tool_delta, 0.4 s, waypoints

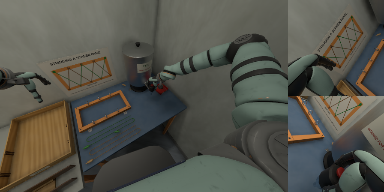R 66 511 480, 0 100 0, -75 0 66, 38, tips 12 12 105, 20 63 106, 5 63 106. L -412 308 263, 0 100 0, 30 0 -95, 81, tips 13 10 103, 18 -89 104, 3 -90 105. Head -17 49. Camera 664, 1 79 62, 100 -2 0

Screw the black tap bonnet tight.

R499499500500500535481t504537487i498481494m499483493 L500500500
